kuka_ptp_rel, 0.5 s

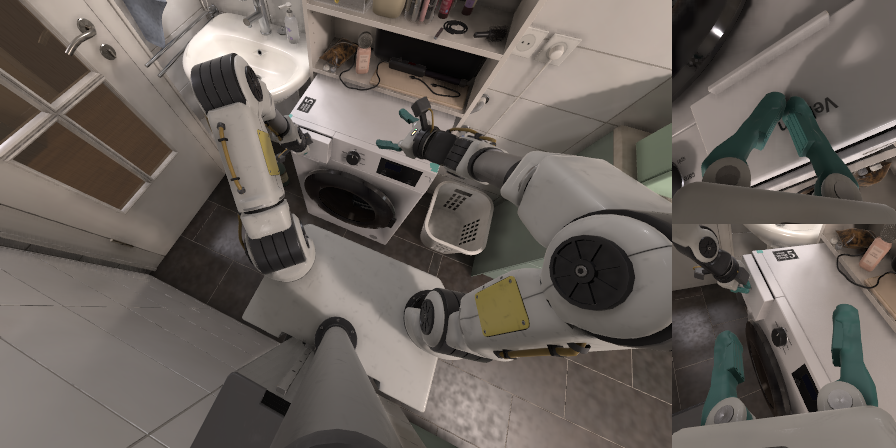R joints -13 1 5 133 -74 -41 23, 423 66 1088, 44 81 -39, 87 -28 41, 72. L joints 43 47 16 112 -2 -6 -77, 484 376 810, 50 10 -86, 58 70 42, 0. Torso joints 636. Camera -8 24 1512, 33 15 -93, 41 -91 0

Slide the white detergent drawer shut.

R: PTP_REL {A1 -0.01, A2 -0.08, A3 0.01, A4 0.06, A5 0.02, A6 0.01, A7 -0.01}
L: PTP_REL {A1 -1.15, A2 0.57, A3 -0.53, A4 -1.63, A5 0.42, A6 0.84, A7 0.30}
